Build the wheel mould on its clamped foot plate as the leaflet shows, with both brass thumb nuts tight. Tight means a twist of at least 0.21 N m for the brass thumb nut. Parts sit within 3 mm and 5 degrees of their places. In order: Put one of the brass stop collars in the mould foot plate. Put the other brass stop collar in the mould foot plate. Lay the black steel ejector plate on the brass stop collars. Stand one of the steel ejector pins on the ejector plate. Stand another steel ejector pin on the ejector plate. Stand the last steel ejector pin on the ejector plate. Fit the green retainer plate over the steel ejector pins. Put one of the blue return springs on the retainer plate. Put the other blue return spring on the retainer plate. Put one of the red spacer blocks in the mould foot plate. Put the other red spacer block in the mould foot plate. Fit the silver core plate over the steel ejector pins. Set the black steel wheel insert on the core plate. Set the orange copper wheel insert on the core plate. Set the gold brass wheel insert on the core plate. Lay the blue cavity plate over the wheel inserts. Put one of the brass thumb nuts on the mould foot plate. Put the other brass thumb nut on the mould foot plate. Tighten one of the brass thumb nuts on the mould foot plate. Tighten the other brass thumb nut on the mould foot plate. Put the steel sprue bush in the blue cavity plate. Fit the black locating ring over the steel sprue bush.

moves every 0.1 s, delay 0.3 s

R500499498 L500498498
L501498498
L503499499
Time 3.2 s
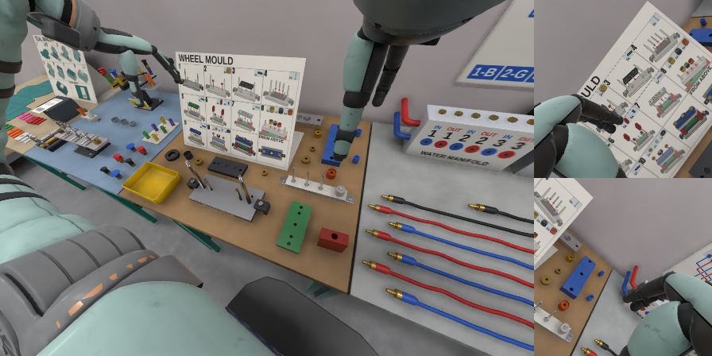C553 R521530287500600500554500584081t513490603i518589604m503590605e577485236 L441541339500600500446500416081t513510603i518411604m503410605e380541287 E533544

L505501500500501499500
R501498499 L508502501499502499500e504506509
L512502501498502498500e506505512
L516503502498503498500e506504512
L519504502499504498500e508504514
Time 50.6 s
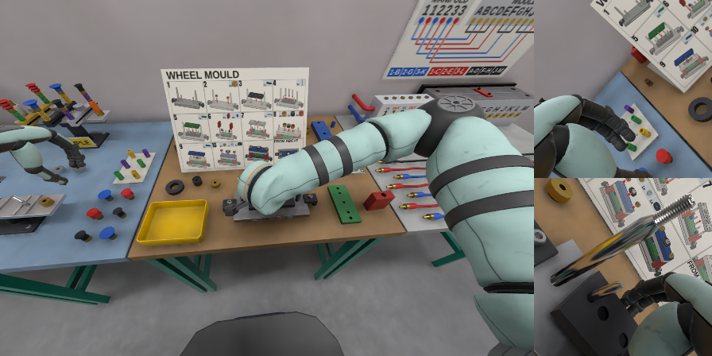C550 R504604317518598500489502599057t514506605i520576605m506576606e569539306 L410563303500600500510499400030t513482605i520440605m506439606e371523218 E494539

R501497499t499501500i500497500m499498500
R501485499i500496500m499496500e502495499
R501471499t500502500i500497500
R501461499
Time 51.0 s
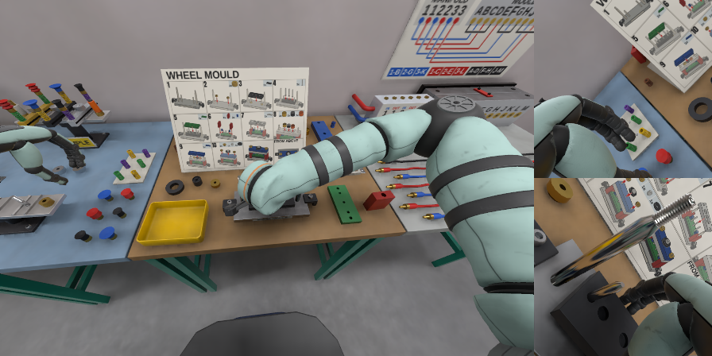C550 R504604317518598500489502599070t513499604i520582605m506581606e569539306 L410563303500600500510499400030t513482605i520440605m506439606e371523218 E494539

R500454499
R501451499
R501451499
R501459499e504479492
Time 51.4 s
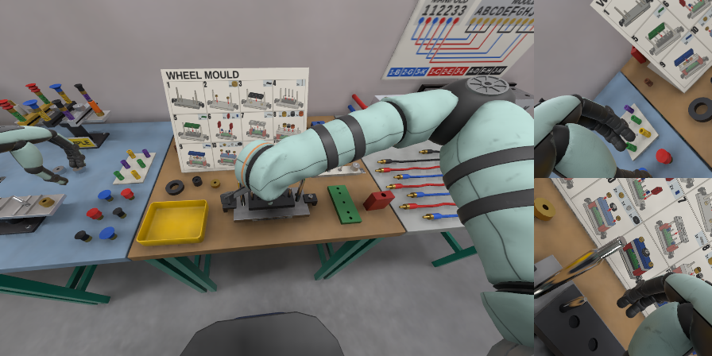C550 R503591317518598500489502599065t513501604i520578605m505578606e571531305 L410563303500600500510499400030t513482605i520440605m506439606e371523218 E494539

R501469499
R501482499
hold
hold
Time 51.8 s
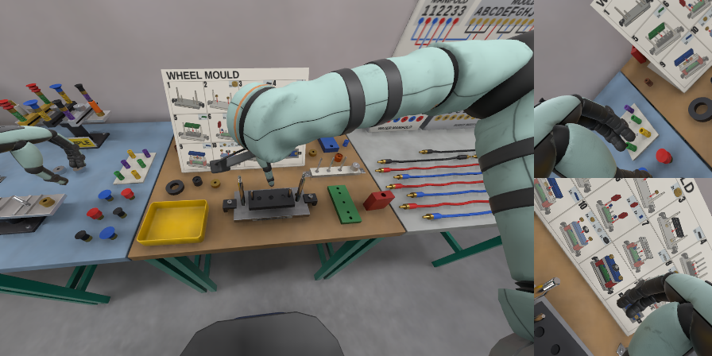C550 R503572317518598500489502599065t513501604i520578605m505578606e573518301 L410563303500600500510500400030t513482605i520440605m506439606e371523218 E494539

hold
Ri499500500
Rt500498500i498503500m500492499
Rt500494500i496507500m499473487
Rt500490499i494509499m500461467
Rt500491499i494508498m500469462
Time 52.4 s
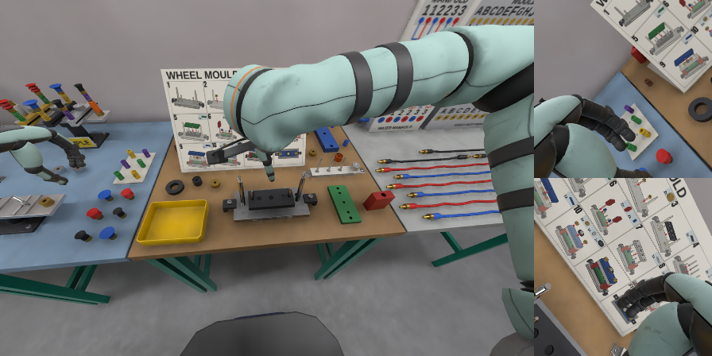C550 R503569317518598500489502599064t513501604i520579605m505576605e573516300 L410563303500600500510500400030t513482605i520440605m506439606e371523218 E494539

Rt500494499
hold
Rm500499494
hold
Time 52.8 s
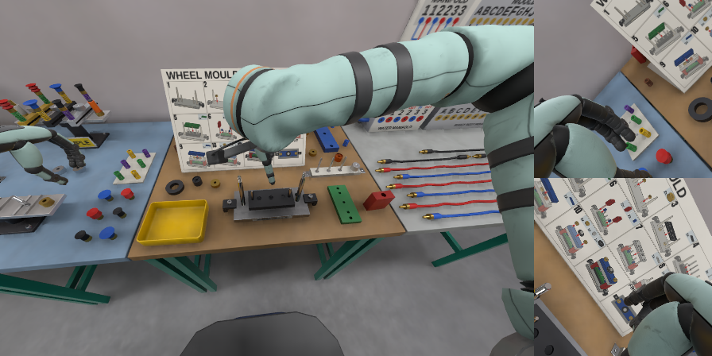C550 R503569317518598500489502599060t513491604i514588604m505538572e573516300 L410563303500600500510500400030t513482605i520440605m506439606e371523218 E494539

R507498504500500501500t500505501i500495501
R520499514500498502500t500510501i500489501
R533500523500497503500t500512501i500488501
R542500528500496504500t500513500i500491499
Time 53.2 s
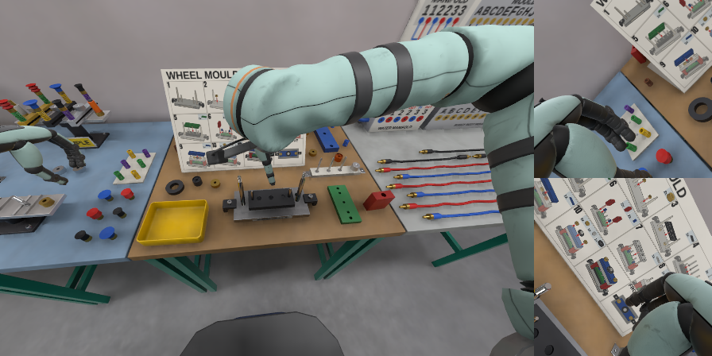C550 R504569317518598500489502599060t513490603i513588604m505537563e573516300 L410563303500600500510500400030t513482605i520440605m506439606e371523218 E494539

R545502531500496505500t500512500i500491499
R545504532500496505500t500512500i500489500
R544507531500496504500t500513500i500487500
R542512531500496504500t500511500i500488500
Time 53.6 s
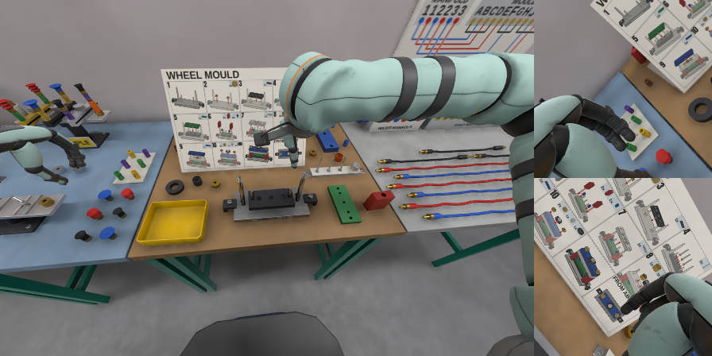C550 R518569328513599500484502599040t513503605i513574605m505537563e589523297 L410563303500600500510500400030t513482605i520440605m506439606e371523218 E494539

R538519528500496505500t500509500i500488500
R532527522500497505500t500508500i500495500
R524531516500497503500t500503500i500495500
R513531509500497503500t500503500i500497500
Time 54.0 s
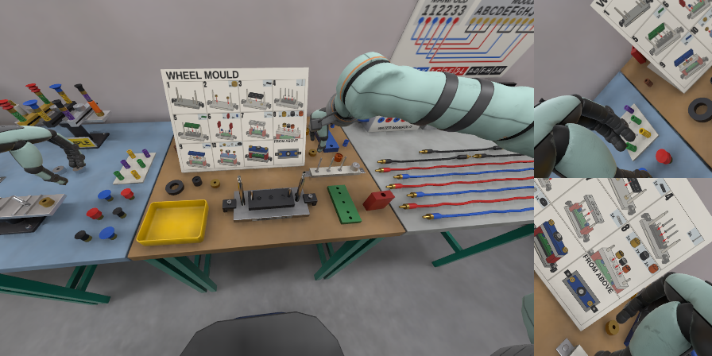C550 R536574342506600500478501597019t513517605i513561605m505536563e606534289 L410563303500600500510500400030t513482605i520440605m506439606e371523218 E494539

R505523503t500502499i500497499
R502510499t501515496i502485495m500500498
Rt500503500i500499500m501500500
Rt501512497i502489497m500500499
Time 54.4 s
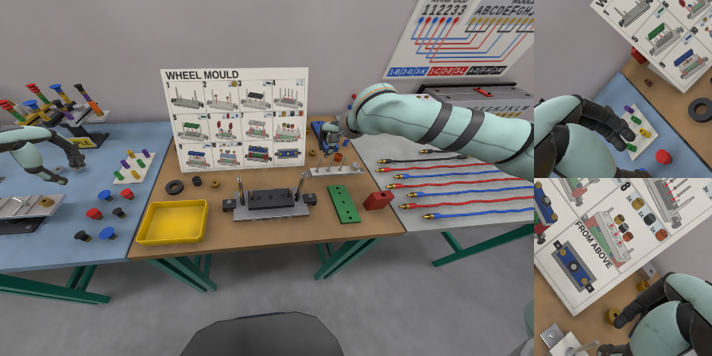C550 R545588349500600499473501596011t513522605i513555605m505536563e613543284 L410562303500600500510500400030t513482605i520440605m506439606e371523217 E494539

R500499499t499495502i499507503m500500501
Ri499505501
hold
R500498499
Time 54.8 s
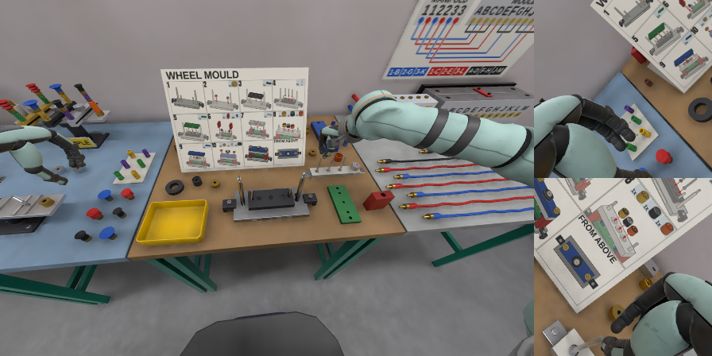C550 R545590349500600499473501596000t514531603i514546603m505536562e614544284 L410562303500600500510500400030t513482605i520440605m506439606e371523218 E494539

Rt500499500
R499498499
R499498499
hold
hold
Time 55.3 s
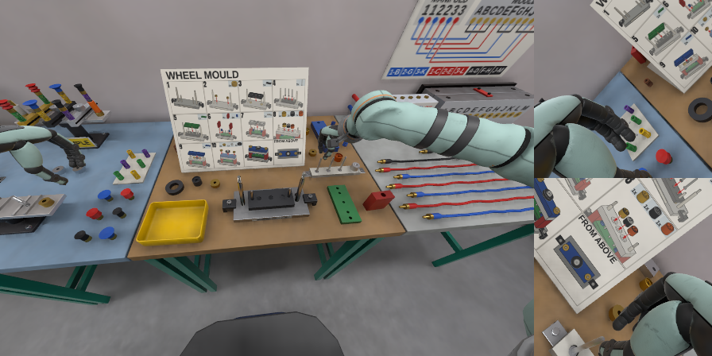C550 R545590349500600499473501596006t512526605i513553605m505537563e613544284 L410563303500600500510500400030t513482605i520440605m506439606e371523218 E494539

R501508498
R501517498501500500500
R501518499
R501514499
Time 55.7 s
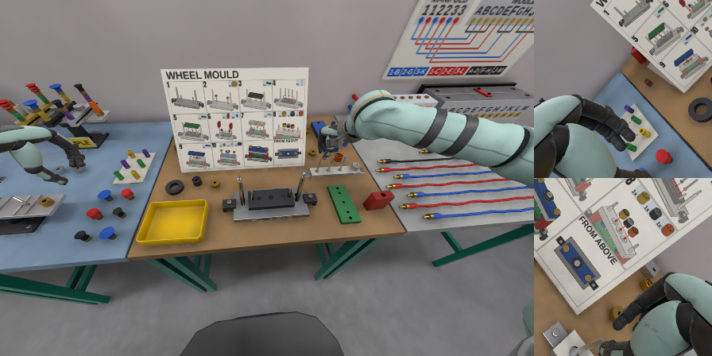C550 R545591349500600499473501596007t512526604i513553605m505537563e613545284 L410563303500600500510500400030t513482605i520440605m506439606e371523218 E494539

hold
R500501499
hold
Rt500505500i500497500
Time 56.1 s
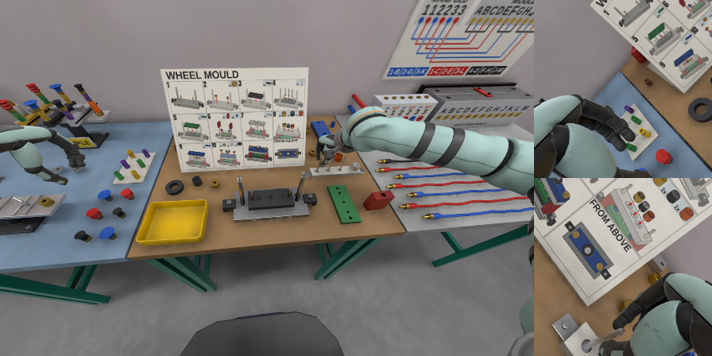C550 R545598348500600500473500596007t512526604i513553605m505537563e613548284 L410563303500600499510499400030t513482605i520440605m506439606e371523218 E494539

hold
Rt500505500i500497500
Rt500503500i500496500
Rt500502499i500499500
